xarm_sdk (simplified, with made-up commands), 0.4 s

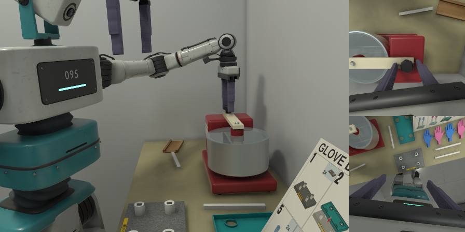R 300 56 1285, 0 0 -100, 0 -100 0, 128. L 409 584 1037, 0 0 -100, -51 86 0, 58. Base. Camera 685 -613 1281, -38 90 -22, 92 38 -5
right.set_servo_cartesian([299.6, 55.5, 1285.2, -179.9, 0.0, 0.0])
right.set_gripper_position(850)
left.set_servo_cartesian([408.8, 584.3, 1037.3, -180.0, -0.3, -149.1])
left.set_gripper_position(387)
base.move(0.0, 0.0, 0.0)

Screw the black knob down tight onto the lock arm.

left.set_servo_cartesian([408.6, 583.7, 1062.9, -179.9, -0.3, -149.2])
left.set_gripper_position(593)
